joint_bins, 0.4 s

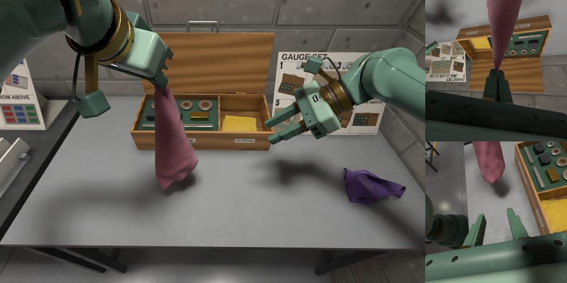R joints 64 55 -59 110 128 -77 -21, 440 -137 267, 2 73 -69, 100 -3 -1, 40. L joints 84 32 -53 127 117 -135 -73, 442 95 396, 54 -21 -81, 41 91 3, 2. Torso joints 390. Base. Head 0 50. Camera 126 0 602, 64 0 -77, 0 -100 0

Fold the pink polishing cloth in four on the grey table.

107 127 135 126 127 148 104 92 113 126 153 113 154 130 63 0 129 128 128 128 128 128
